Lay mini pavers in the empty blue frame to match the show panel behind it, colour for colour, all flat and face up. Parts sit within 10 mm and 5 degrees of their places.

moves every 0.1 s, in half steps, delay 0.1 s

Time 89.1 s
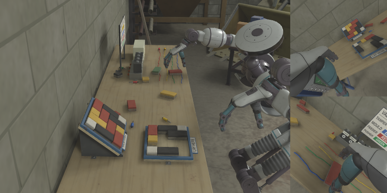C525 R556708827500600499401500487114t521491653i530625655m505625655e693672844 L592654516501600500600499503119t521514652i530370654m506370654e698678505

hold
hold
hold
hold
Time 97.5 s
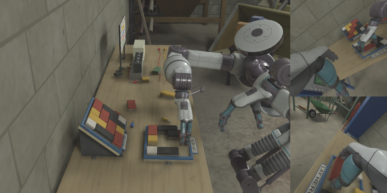C525 R548703577501600501495501400093t522503654i530616655m506616655e547655716 L592654516501600500600499503119t521514652i530370654m506370654e698678505

R499502482e502506486
R498498495497500501500e500502500
Re500500506
hold
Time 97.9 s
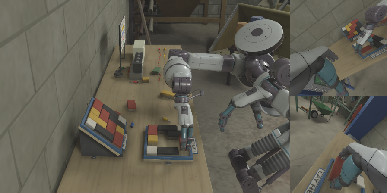C525 R548705571500600500498500400093t522503654i530616655m506616655e548657710 L592654516501600500600499503119t521514652i530370654m506370654e698678505

R502496501
R502502501
R502508501
R502514501
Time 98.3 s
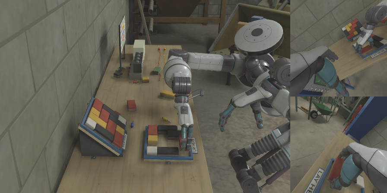C525 R548705572500600500498500400093t522503654i530616655m506616655e548657711 L592654516501600500600499503119t521514652i530370654m506370654e698678505

R502516501
R500522500e499506502
R500524500
R500524500
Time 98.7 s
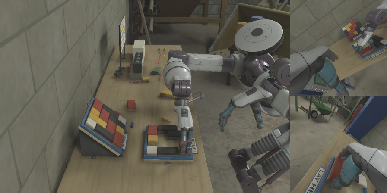C525 R548710572500600500497500400093t522503654i530616655m506616655e547659711 L592654516501600500600499503119t521514652i530370654m506370654e698678505

R502522501
R500512500
hold
hold
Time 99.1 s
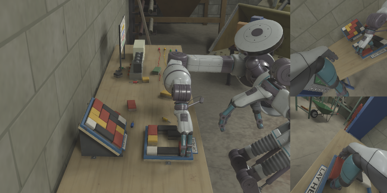C525 R548714571500600500497500400093t522503654i530616655m506616655e547662711 L592654516501600500600499503119t521514652i530370654m506370654e698678505

hold
R500502500t500510501i499493501m500496500
R500500500t500501500i500500501m500500501
Rt500499500i500501500m500501500
R500496500m500501500
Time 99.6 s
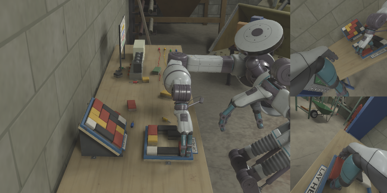C525 R548714572500600499497499400095t522501654i530617656m506617655e547662711 L592654516501600500600499503119t521514652i530370654m506370654e698678505

R500488500t500499500i500501500m500501500
R500476500i500501500m500501500
R502464501t500496500i500504500m500505500
R502458501t500495500m500504500e503470497
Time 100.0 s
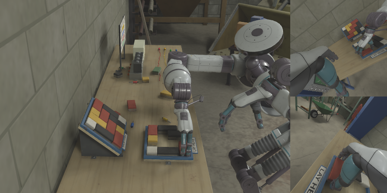C525 R548712572500600500497500400097t522500654i530618656m506618655e547661711 L592654516501600500600499503119t521514652i530370654m506370654e698678505

R500470500t500495500e503478499
hold
hold
Rt500499500
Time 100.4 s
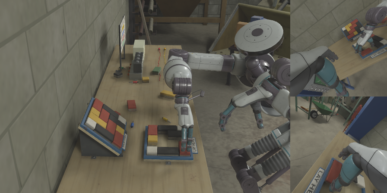C525 R548706572500600500497500400107t522495654i530622655m506622655e548657711 L592654516501600500600499503119t521514652i530370654m506370654e698678505

R499500502t500501499i500501499m500499499
R496498514500502500500t500505499i500497499m500496499
R495498528500504500500t500508500i500494500m500493500
R491498548500508500500t500509500i500491500m500490500
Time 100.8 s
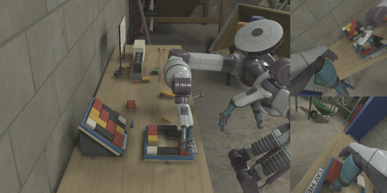C525 R548706572500600500497500400104t522496653i530621655m506620654e547657712 L592654516501600500600499503119t521514652i530370654m506370654e698678505

R485500565500512500500t499510500i500490500m500489500e497484564
R480498585500516500500t499511500i500489500m500489500
R478498599500520500500t500505500i500489500m500495500
R476500609500520500500t500505500i500495500m500495500e506486609
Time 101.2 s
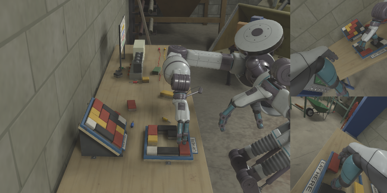C525 R545706585500600500489500401080t521508653i530609655m506607654e547655725 L592654516501600500600499503119t521514652i530370654m506370654e698678505

R474498613501520498500t500504500i500496500m500496500
R474496613501522498500t500499500i500499500m500499500
R477498612501522498500t500505500i500495500m500498500e522492609
R477498612502522501500t500501500i500499500e526488602
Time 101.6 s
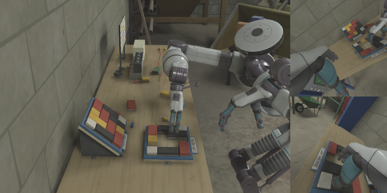C525 R540706608500600499474499403069t521513653i530602655m506602654e549653748 L592654516501600500600499503119t521514652i530370654m506370654e698678505

R474498613502522501500t500504500i500498500e532490605
R474498613503520499500t500501500i500501500e535496602
R474500613501520498500t500500501i500501500e540498597
R475500611501522498500t500499500e543500594
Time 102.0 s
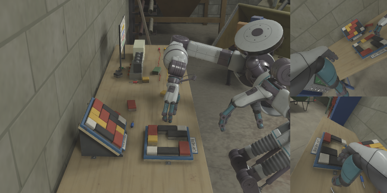C525 R534705634500600499458499409065t521515653i530600655m506601654e558652775 L592654516501600500600499503119t521514652i530370654m506370654e698677505

R475500611503522499500e547504596
R474496613502522501500e553500592
R474498613502522501500e556502589
R476496614500522500500e558506583
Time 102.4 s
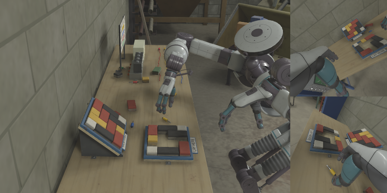C525 R530705655500600499445499416066t521515653i530601655m506601654e565652790 L592654516501600500600499503119t521514652i530370654m506370654e698678505

R477500612501520498500e560510579
R474500613503520499500e561508576
R472498612503522499500e564506570
R475500611500522500500e565510567
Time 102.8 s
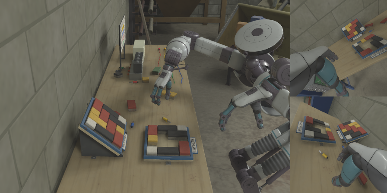C525 R524705681500600500432500427066t521514653i530601655m506601654e581655811 L592654516501600500600499503119t521514652i530370654m506370654e698678505

R475496611500522500500e567510563
R476498614502522501500e567512558
R474498613503522499500e564512553
R475500611503522499500e564512549
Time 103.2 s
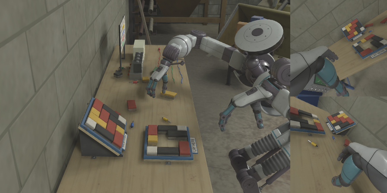C525 R520704701500600499422499437066t521514653i530601655m506601654e592657821 L592654516501600500600499503119t521514652i530370654m506370654e698678505

R475498611500522500500e566510545
R476498614502520501500e563512542
R474498613502520501500e559514536
R474500613502522501500e556514532
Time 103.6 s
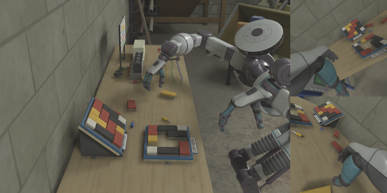C525 R515704725500600499414499450066t521514653i530601655m506601654e606659830 L592654516501600500600499503119t521514652i530370654m506370654e698678505

R474500613500522500500e554512527
R474496613500522500500e551508524
R477498612500522500500e545508521
R477500612502522501500e541510517
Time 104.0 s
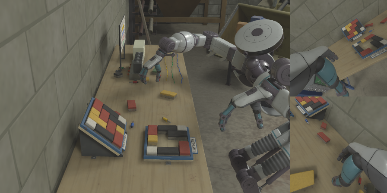C525 R509704748500600499407500464066t521514653i530601655m506601654e617662836 L592654516501600500600499503119t521514652i530370654m506370654e698678505

R474502613503522499500e537508515
R475504611503522499500e531508513
R476506605502520501500e530508511
R481512592502518501500e525508508
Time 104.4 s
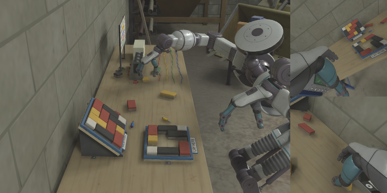C525 R504704771500600499402500479066t521514653i530601655m506601654e625663839 L592654516501600500600499503119t521514652i530370654m506370654e698678505

R483516577502514501500
R488518556502512501500
R491516537
R495510517500504500500
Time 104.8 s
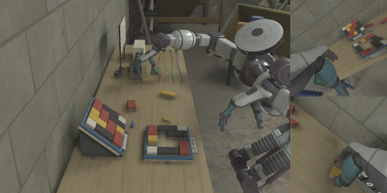C525 R501707788500600500401500489066t521514653i530601655m506601654e629665841 L592654516501600500600499503119t521514652i530370654m506370654e698678505

hold
hold
hold
R503516499t500504500i500497500m500497500
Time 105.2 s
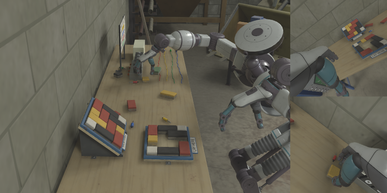C525 R500708790500600500400500491066t521514653i530601655m506601654e629666841 L592654516501600500600499503119t521514652i530370654m506370654e698678505

R504534500500498500500t500505500i500495500m500495500
R503544499t500505500m500495500
R501540498t500504500i500495500m500495500
R500526500t500504500i500495500m500495500
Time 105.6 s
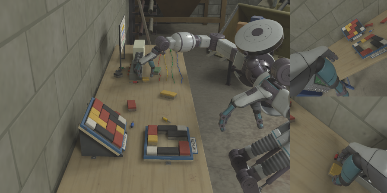C525 R501714790500600500400500490058t521519653i530597655m506597654e630667841 L592654516501600500600499503119t521514652i530370654m506370654e698678505

R502514501t500504500i500494500m500495500
Rt500504500i500494500m500495500
Rt500504500i500494500m500495500
Rt500504500i500500499m500495500
